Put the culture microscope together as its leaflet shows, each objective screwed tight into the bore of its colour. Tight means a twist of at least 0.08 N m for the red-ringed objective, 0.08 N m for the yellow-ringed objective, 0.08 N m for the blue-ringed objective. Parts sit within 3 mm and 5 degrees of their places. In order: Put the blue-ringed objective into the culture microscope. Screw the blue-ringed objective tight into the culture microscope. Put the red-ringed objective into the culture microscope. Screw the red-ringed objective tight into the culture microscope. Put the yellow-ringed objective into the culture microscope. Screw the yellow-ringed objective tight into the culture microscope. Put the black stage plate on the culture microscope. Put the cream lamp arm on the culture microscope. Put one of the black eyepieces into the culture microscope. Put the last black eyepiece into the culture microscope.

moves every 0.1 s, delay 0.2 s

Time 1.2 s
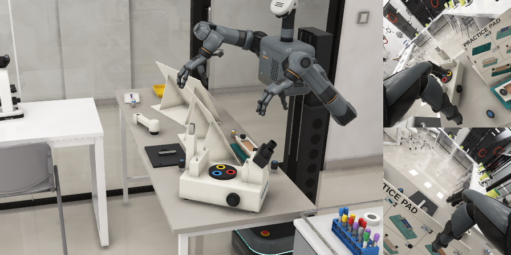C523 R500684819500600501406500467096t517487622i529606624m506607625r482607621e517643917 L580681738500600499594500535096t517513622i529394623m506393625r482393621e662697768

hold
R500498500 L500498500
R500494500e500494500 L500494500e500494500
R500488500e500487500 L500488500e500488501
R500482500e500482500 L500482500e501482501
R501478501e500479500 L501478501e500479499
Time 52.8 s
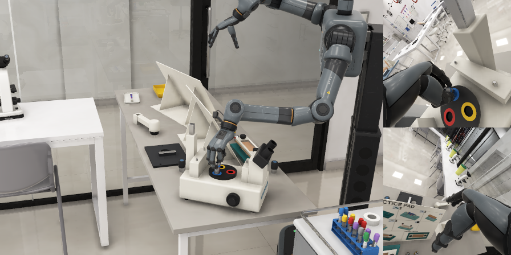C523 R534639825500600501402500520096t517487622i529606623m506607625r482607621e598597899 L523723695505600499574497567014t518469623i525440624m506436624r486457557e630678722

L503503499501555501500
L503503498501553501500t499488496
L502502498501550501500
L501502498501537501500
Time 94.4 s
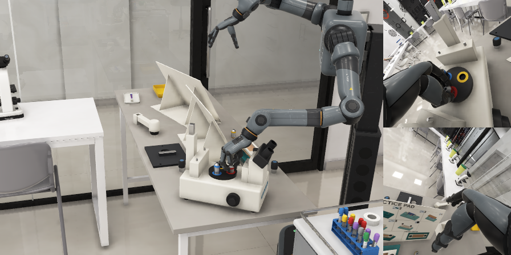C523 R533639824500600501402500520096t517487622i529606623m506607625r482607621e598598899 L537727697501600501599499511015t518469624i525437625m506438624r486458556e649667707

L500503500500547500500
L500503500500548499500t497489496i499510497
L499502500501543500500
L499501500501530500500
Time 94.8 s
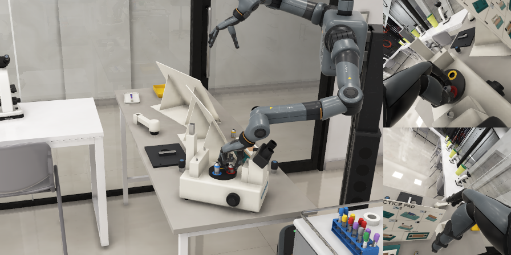C523 R533639825500600501402500520096t517487622i529606623m506607625r482607621e598598899 L537727696502600500579499438016t516469623i525436625m506437625r486458556e639657700

L500501500501518500500t501487496i500507498
L500501500500510500500
hold
hold
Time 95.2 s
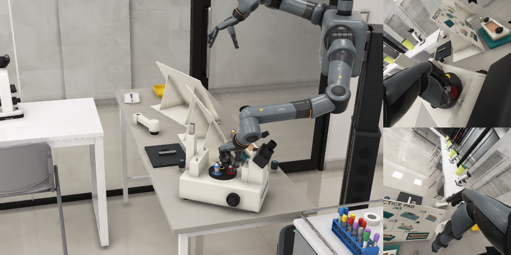C523 R533639824500600501402500520096t517487622i529606623m506607625r482607621e598598899 L537727696501600500562499422015t516469623i525437624m506437625r486458556e630656701

L500499500500504500500t501490498i500505499m500504499
L501498500500505501500t501496499i500502499m500501499
L501498500500496501500t500501500i500499500m500500499
L501498500500484501500t500501500m500499500
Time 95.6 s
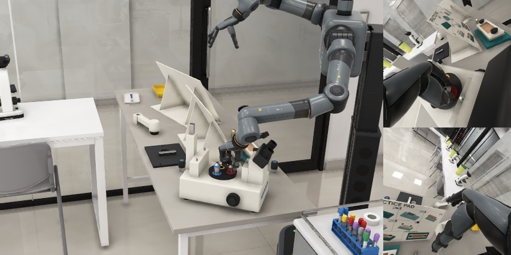C523 R533639824500600501402500520096t517487622i529606623m506607625r482607621e598598899 L537726696501600500559499419016t516470623i525436625m506437625r486458556e629656701

L501499500500469500500t500502500i500499500m500498500
L502500501500457499500t500502500i500498500m500498500e537505498
L501500501500453499500t500505500i500495500m500494500r500500501e536515507
L500499501500454500500i500495500r500501505
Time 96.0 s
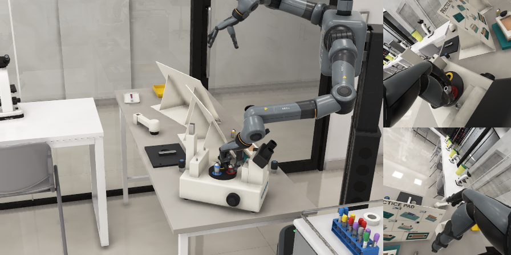C523 R533639824500600501402500520096t517487622i529606623m506607625r482607621e598598899 L538726696501600500587499450021t516472623i525434625m506434625r486458556e641657700

L499499501499453500500m500495500r500503506e521531523
L497500498499451500500t501502500i500499500m500496500r500502507
L496501495499447500500r500501505
L496503498500445499500m500499500r500500504
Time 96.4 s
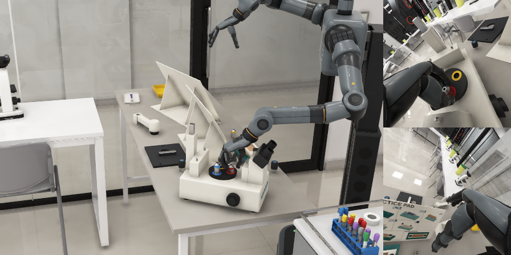C523 R534639825500600501402500520096t517487622i529606623m506607625r482607621e598598899 L538725697500600501599499517030t516476623i526429625m506429625r487460562e650669709

L497501501499444499500t500495500i500504500m500504500r500500503
L499499502499445499500t500495500i499505500m500510500
L499499503499451499500i499505500m500507500
L499500502499464498500t500501500i499506500m500505500
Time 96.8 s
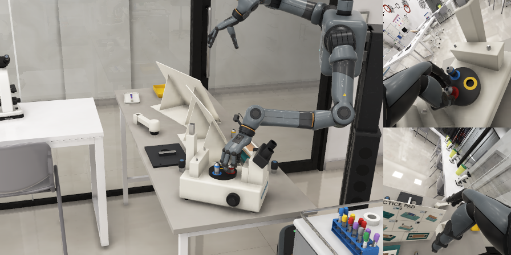C523 R533639824500600501402500520096t517487622i529606623m506607625r482607621e598597899 L537726697499600501548499588023t517473624i525433625m506434625r487460567e641683727

L499501501499480498500t500499500i500501500m500500499
L500501500499499499500t501494499i500503499m500503499r500500498
L501501500500517500500t501488497i500505498m500505498r500500497
L502500500500534500500t501487496m500506498e529493476
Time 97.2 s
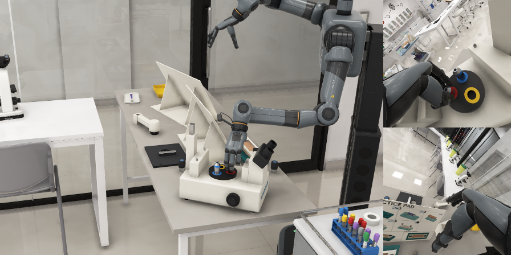C523 R533639824500600501402500520096t517487622i529606623m506607625r482607621e598597899 L536726697500600500530500595018t517471623i525437624m506436624r487460566e633685734

L502499500500547500500r500500497
L502499499500554501500i500504499m500506498r500500497
L502499499500556501500t500490497i500505498
L502499499500555501500r500500497e517460453
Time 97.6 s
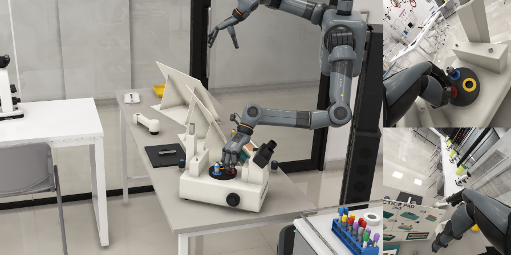C523 R533639825500600501402500520096t517487622i529606623m506607625r482607621e598598899 L537726697501600500584499554016t518469623i525437624m506437624r487460562e646680721

L502499498501552501500r500500497
L502500498501549501500
L502500499501547501500t499490497m500505498r500499498e482466474
L501501499501547500500
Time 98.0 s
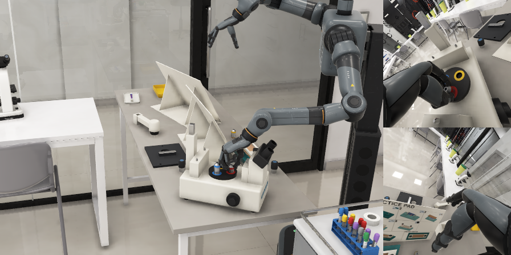C523 R534639824500600501402500520096t517487622i529606623m506607625r482607621e598597899 L538726697500600499598500481015t519468622i525436624m506436625r487460559e648662703

L500500499501547500500t498492498i499507498m500507497r500499498
L500499499501543501500t499495499i500504500m500504499r500500499
L500499499501533501500t500499500i500501500m500501500r500501501
L500499499500519500500t501500500i500498500m500499500
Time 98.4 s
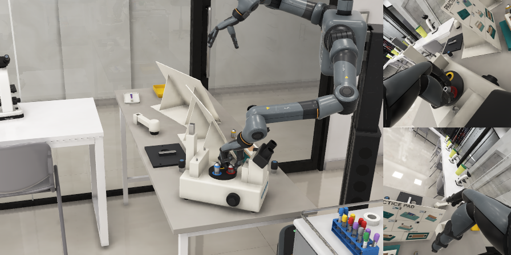C523 R533639824500600501402500520096t517487622i529606623m506607625r482607621e598598899 L538726696500600500572500431016t517469623i525437624m506436624r487459557e635657700

L500499500500500499500t501501500i500498500m500498500
L500500500500482499500t500502500i500497500m500498500
L501500500500465499500t500502500i500497500m500497500
L502500501500455499500t500502500i500497500m500497500e538510501
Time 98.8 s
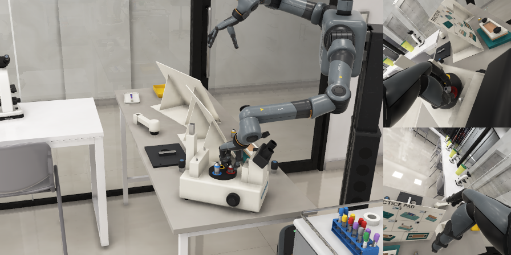C523 R533639824500600501402500520096t517487622i529606623m506607625r482607621e598598899 L537726696501600500574499433021t518471623i525434624m506434625r487460559e634656700

L501499501500453500500e535519510
L499499501500454501500
L498499501499453500500e518533526
L497500498499449500500i500501500
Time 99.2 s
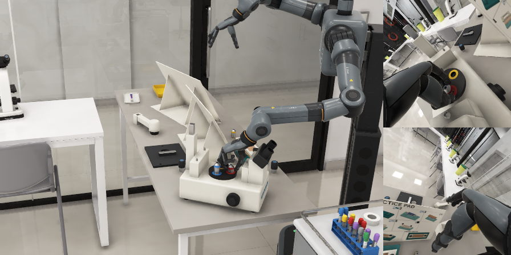C523 R534638824500600501402500520096t517487622i529606623m506607625r482607621e598597899 L538726697501600501599499486024t518472623i526431624m506432624r487460559e648663703

L496501497500446499500
L497502498500445499500t500501500m500499500r500500501
L498500501499444499500t499497501i500504500m500505500r500500508
L499499503498446499500t499502500
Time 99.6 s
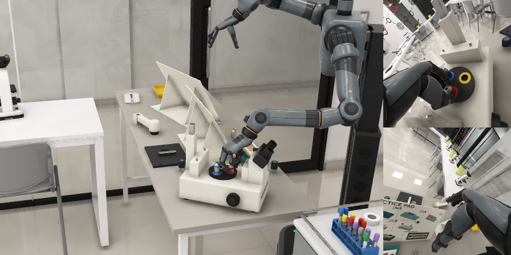C523 R533639824500600501402500520096t517487622i529606623m506607625r482607621e598598899 L537726696500600502580499560025t518473623i525432624m506431625r487460559e647679720

L499499503498455498500t499502500i500504500m500505500
L498500501499468498500t499500500
L499501500t500493499m500502499r500500499
L501501500500504499500t501487498i500503499m500504498r500500497
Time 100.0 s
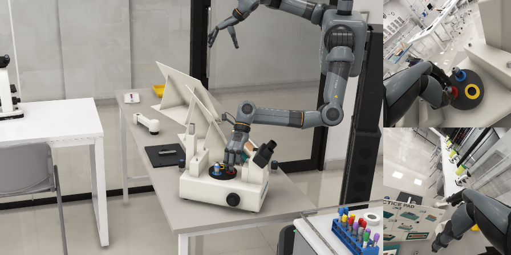C523 R533639825500600501402500520096t517487622i529606623m506607625r482607621e598598899 L536726697499600500525500597022t517474623i525436624m506435625r487460567e634685734

L502501500500522500500t501485496i500505498m500506497e520496484
L502500500500539500500t501489497i500504499m500505498r500500497
L502500499500550500500t500488497i500504499m500506498r500500497
L502500499500555501500t500489497r500500497e533476460
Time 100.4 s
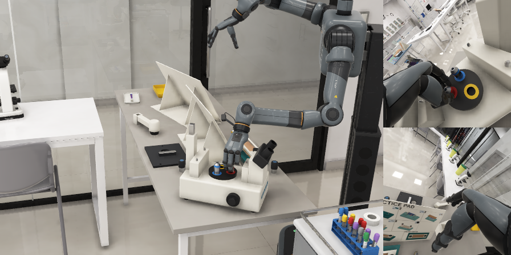C523 R533639825500600501402500520096t517487622i529606623m506607625r482607621e598598899 L537726697501600500561500579016t518469623i525437624m506436624r487460563e640684728

L502500498500556501500t500488497i500505499m500507498r500500497
L502500498501554501500r500500497
L502500498501551501500
L502501498501549501500r500499498
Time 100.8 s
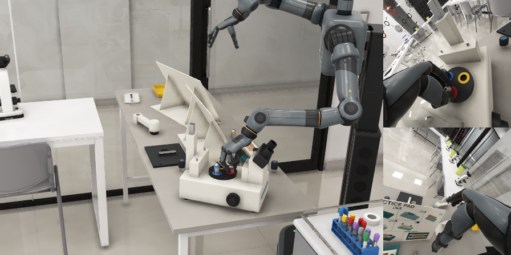C523 R533639824500600501402500520096t517487622i529606623m506607625r482607621e598597899 L537726697501600500599499511016t518469623i525437624m506436624r487460559e650671710

L501501498501547500500e479468477
L501501498500546500500t498490497i500507498r500499498
L500501498500547501500
L500500499501539501500
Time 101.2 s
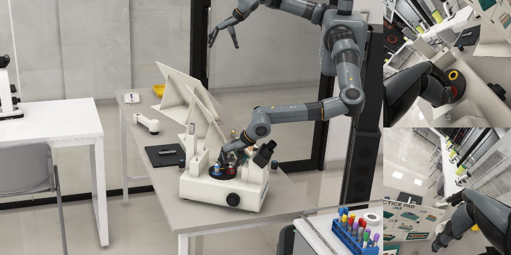C523 R533639825500600501402500520096t517487622i529606623m506607625r482607621e598598899 L538726697500600499584499445015t518468623i525436624m506436625r487459557e642657700

L499500499501527500500r500498499
L499500499501515500500
hold
hold
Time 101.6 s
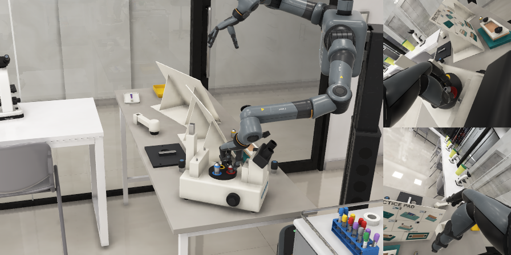C523 R533639824500600501402500520096t517487622i529606623m506607625r482607621e598597899 L538726696500600501560501420016t517469623i525437624m506436625r486457556e631657701

Li500505498
L500500500500502500500t500495499i500502499m500503499
Lt500501500i500499500m500499500
L499500500500495499500
L500500500500484499500t500502500i500498500m500498500
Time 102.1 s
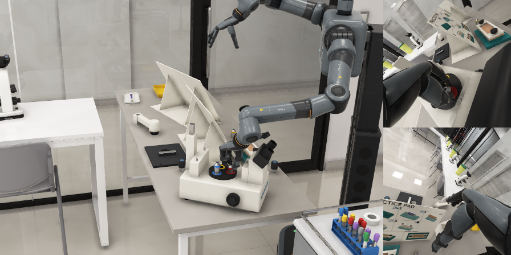C523 R533639824500600501402500520096t517487622i529606623m506607625r482607621e598597899 L538726696500600501559501419016t517469623i525437624m506436625r486457556e630657701

L501501499499469499500t500502500i500498500m500498500
L501501500499457499500t500503500i500497500m500497500e538507499
L501499501500453500500t500504500i500495500m500496500r500502504e537517508
L500499501500453501500t500504500m500497500r500503506
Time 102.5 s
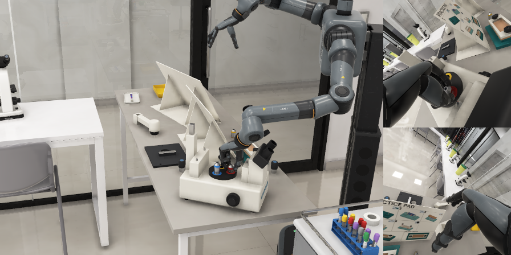C523 R533639824500600501402500520096t517487622i529606623m506607625r482607621e598598899 L538727696502600500587498450023t517472623i525433624m506433625r486457556e641658700

L499499501499451501500r500502507e521533525
L497500498499449500500r500501506
L496501497500447499500r500500505
L496502498500445499500i500501500
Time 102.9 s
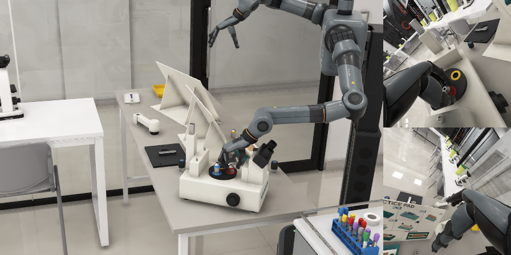C523 R534639825500600501402500520096t517487622i529606623m506607625r482607621e598598899 L538726697500600500600500509029t517476623i526429624m506430625r487460562e650671710

L498501500499444499500t500496500i500504500m500505500
L499500503499445499500i499509500
L499499503499452499500t500496500i500504500m500505500
L499500502499466498500t500496500i500504500m500505500
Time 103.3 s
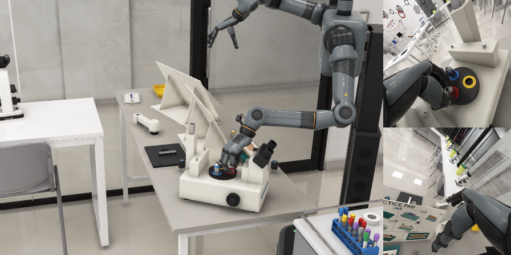C523 R533639824500600501402500520096t517487622i529606623m506607625r482607621e598598899 L537726696500600501561499579026t517475623i525432624m506432625r487460566e641684728

L500501500499482498500i500503500
L500501500499500499500t500497500m500501499
L501501500500519500500t500499500i500501500m500502499
L502500500500536500500t501493498i500502499m500504498r500500498e530492475
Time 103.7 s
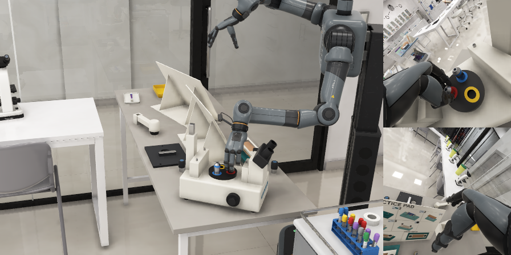C523 R533639824500600501402500520096t517487622i529606623m506607625r482607621e598598899 L537726697500600500527500596018t517472624i525437625m506436625r487460566e633686734

L502500500500548500500t501487496i500504498m500507498r500500497
L502500500500554501500t501486496i500506498
L502499499501556501500t500487496i499507498m500507498r500500497
L502499499501555501500r500500497
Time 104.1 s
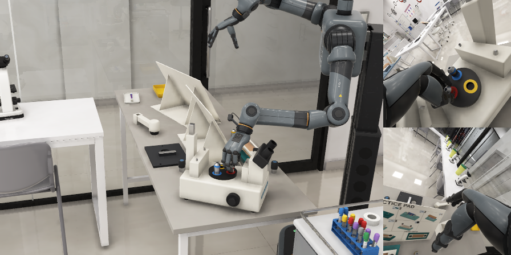C523 R533639824500600501402500520096t517487622i529606623m506607625r482607621e598597899 L537726697501600500579500561016t518470623i525437624m506437624r487459564e646680722

L502500499501552501500
L502500499501550501500r500500497
L502500499501548501500
L501501499501548500500
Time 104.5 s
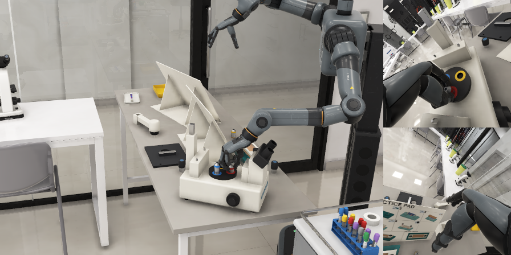C523 R533639824500600501402500520096t517487622i529606623m506607625r482607621e598597899 L537726697500600500599500487015t518469623i525436625m506437625r487459561e648663704

L501500499500549500500t499489497r500499498
L500499499501543501500t500495499i500503499m500503499r500500499
L500499500501530500500t501500500i500499500m500500501r500500501
L500499500501513500500t500501500m500499500
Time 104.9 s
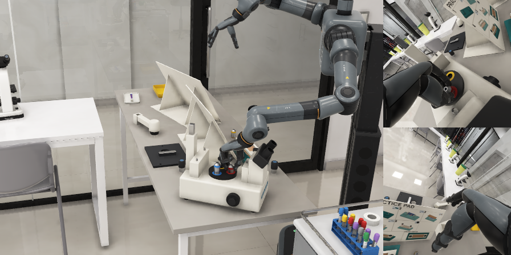C523 R533639825500600501402500520096t517487622i529606623m506607625r482607621e598597899 L537726696500600500569500428016t517469623i525437624m506437625r487459558e634657701

L501499500500495500500t500501500i500498500m500498500
L501500500500476499500t500502500i500498500m500497500
L501500500500461499500t500503500i500496500m500496500e534503496
L501500501500453499500t499505500i500495500m500494499r500501503e538515505
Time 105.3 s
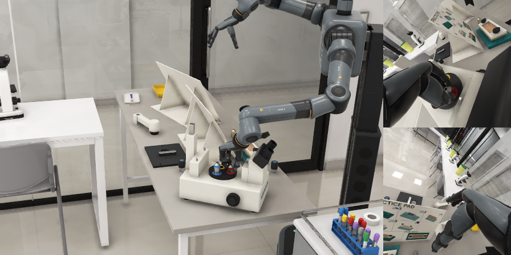C523 R533639824500600501402500520096t517487622i529606623m506607625r482607621e598597899 L537726696500600500568500426019t518471623i525435625m506435625r487459560e635657700

L500499501500452500500m500496499r500501505e534524514
L499499501500452501500r500500505
L497499499499450500500r500500504e514536532
L496501496499448499500
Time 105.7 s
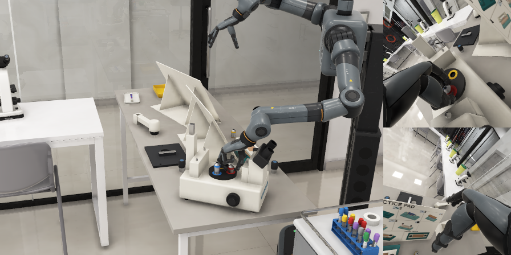C523 R534639824500600501402500520096t517487622i529606623m506607625r482607621e598598899 L538726697501600501599499484028t517475623i526430625m506431624r487460563e649665705

L496502497500445499500i500501500
L497501499499443499500t500499500i500502500m500502500
L498499501499444499500t500496500i500505500m500505500
L499499503499448499500
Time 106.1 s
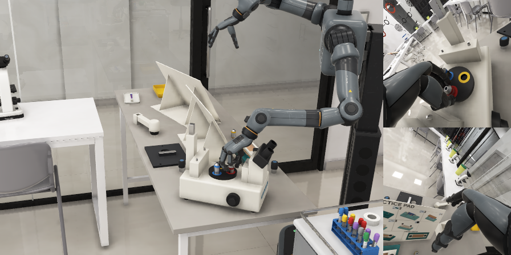C523 R533639824500600501402500520096t517487622i529606623m506607625r482607621e598597899 L537727696500600501575499566029t517476623i526430625m506430624r487460566e646681723

L499499502499460499500i500505500m500505500
L499500501499474499500t500497500i500505500m500505500
L500501500499494499500
L500501500499511500500t500497500m500500499e510498491
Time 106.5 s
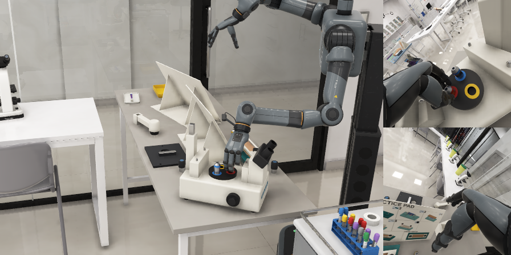C523 R533639825500600501402500520096t517487622i529606623m506607625r482607621e598597899 L537726697499600501528499596021t517472623i525435625m506435625r487460566e633686735

L501500500500529500500t500499499m500501499
L502500500500544500500t500493498i500503499m500504498r500499499
L502499500500553501500t501488497i500506498m500507498r500500497
L502499499501556501500t501487497i499507498e531473456
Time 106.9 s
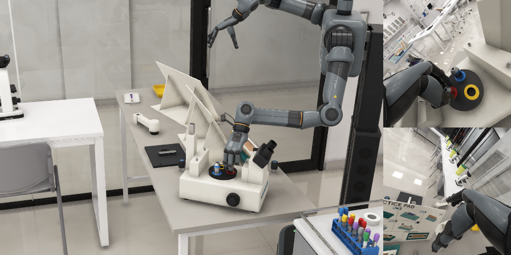C523 R533639824500600501402500520096t517487622i529606623m506607625r482607621e598597899 L537726697501600500559500581018t517471623i525437625m506437624r487460566e641684728

L502500499501555501500i499508498m500507498r500500497
L502500499501553501500t500488497r500500497
L502500499501551501500r500500497
L502500499501549501500r500500497
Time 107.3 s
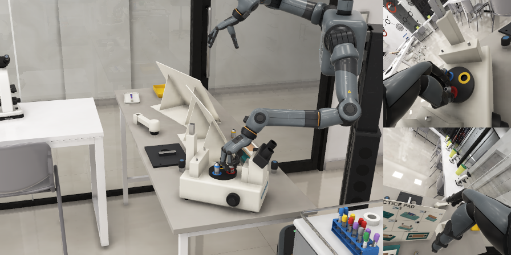C523 R533639824500600501402500520096t517487622i529606623m506607625r482607621e598597899 L537726697501600500599499512015t518469623i525437625m506437624r487460562e649670709

L502501499501548500500e475474482
L501501498500548500500t499490497i499509497r500499497
L500500499501545501500
L500499500501533501500
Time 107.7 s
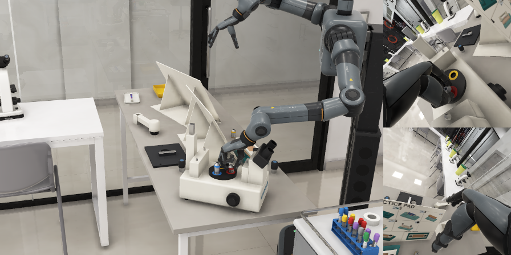C523 R533639825500600501402500520096t517487622i529606623m506607625r482607621e598598899 L537726697501600499583499444015t518469623i525437625m506437624r487460559e640658700

L500499500501520500500r500499499
hold
L500499500500502500500
hold
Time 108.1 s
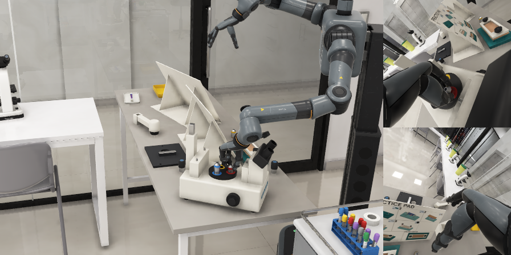C523 R533639824500600501402500520096t517487622i529606623m506607625r482607621e598597899 L537726696500600500561500420015t517469623i525438625m506437624r487458557e631657702

hold
L500500499500502500500t500493498i500505498m500505498r500499499
Lt500498500i500501500m500501500r500499500
L501499500500495500500t500501500i500499500m500499500r500501500
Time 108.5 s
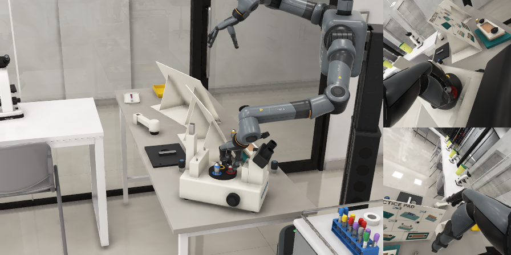C523 R533639824500600501402500520096t517487622i529606623m506607625r482607621e598597899 L537726696500600500560500420015t517469623i525438625m506437624r487458557e630657702

L501500500500484500500t500502500i500499500m500499500r500501501
L501501499500469499500t500502500i500498500m500498500
L501501500500457499500t500502500i500498500m500498500e537507499
L501500501500453500500t500504500i501494500m500495500r500500502e537517509
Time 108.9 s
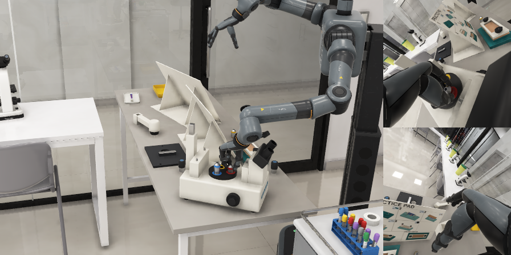C523 R533639824500600501402500520096t517487622i529606623m506607625r482607621e598598899 L537726696501600500577499436020t517472623i525435625m506435625r487458557e637658701

L500499501500453500500m500494499r500501505
L499499501500452500500t500503500i500495499r500502506e520532526
L497500498499449500500i500499500m500496500r500501506
L496501494499446500500r500500504
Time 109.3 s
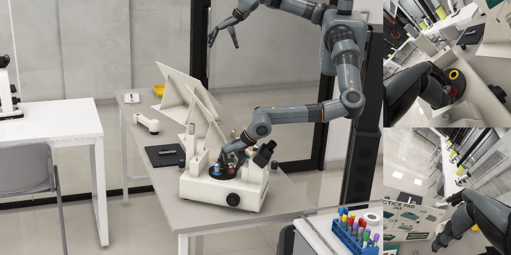C523 R534638825500600501402500520096t517487622i529606623m506607625r482607621e598597899 L538726698501600501600499490028t517475623i526430625m506432624r487459561e649667707

L496503497500444499500i500501500r500500503
L497501499500444499500t500496500i500504500m500504500
L498499502499446499500i499506499m500510500
L499498504499452498500i500505500m500507500
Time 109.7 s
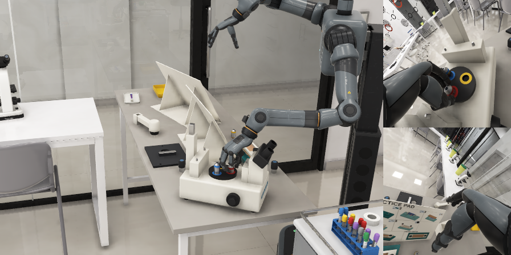C523 R533639823500600501402500520096t517487622i529606623m506607625r482607621e598597899 L537727696500600502569499572029t517475623i526430625m506429624r487460566e644682725

L499499503499465498500t500502500i500505500m500505500
L499501500499482499500i500504500m500503500
L500502499499501499500t500499500i500500499m500502500
L501501500500519499500t501493499i500501499m500503499r500500499e516497486
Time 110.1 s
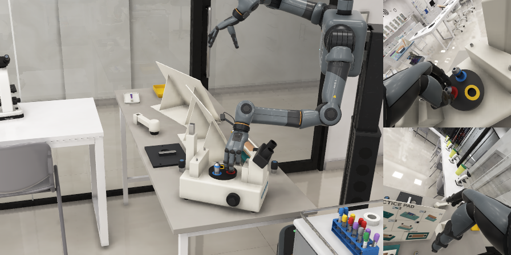C523 R533639825500600501402500520096t517487622i529606623m506607625r482607621e598597899 L537726697499600501526500597022t517474623i525435625m506435625r487460566e633686736

L502499501500536500500t501487498i500503499m500505498r500500497
L502499501500548501500t501486497i500505499m500506497
L502499500500554501500t500489497r500500497e534479461
L502499499500556501500t500488497i499507498m500508497r500500497
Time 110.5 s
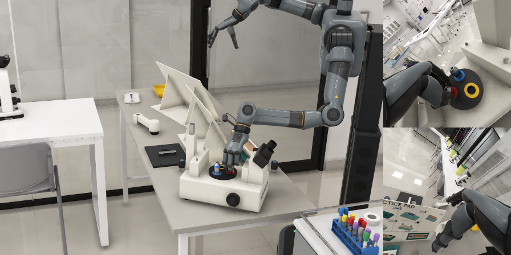C523 R533639824500600501402500520096t517487622i529606623m506607625r482607621e598597899 L537727697501600500558500581017t518470623i525437624m506437625r487460565e643683727

L502499499501554501500t500489497
L502499499501552501500r500500497
L502500499501550501500r500500497
L502500500501548501500e480468474
